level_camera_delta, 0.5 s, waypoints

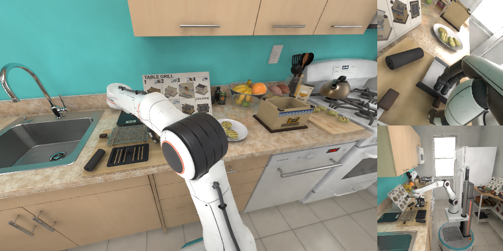R -128 472 541, 3 100 0, 99 -3 16, 46, tips 21 32 177, 34 99 178, 10 100 178, -14 57 94, -30 56 85. Base. Camera 505, 0 58 81, 100 0 0

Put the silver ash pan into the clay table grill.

R500500498500501500484t500508500i499489500m499491500r500500500l500500500 B500500500
